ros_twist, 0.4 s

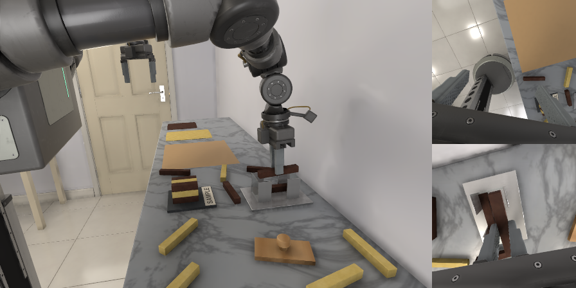R 630 -130 96, 7 -1 -100, -17 -99 0, 16. L 323 343 324, 0 0 -100, 76 -64 0, 110. Base. Camera 295 -629 352, 30 90 -30, 95 -33 -3

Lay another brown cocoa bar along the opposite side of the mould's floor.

right_twist: {linear: {x: 0.001, y: -0.003, z: -0.021}, angular: {x: 0.00, y: 0.00, z: 0.00}}
right_gripper: {position: 0.011}
left_twist: {linear: {x: 0.000, y: 0.000, z: 0.000}, angular: {x: 0.00, y: 0.00, z: 0.00}}
left_gripper: {position: 0.110}
cmd_vel: {linear: {x: 0.000, y: 0.000}, angular: {z: 0.000}}
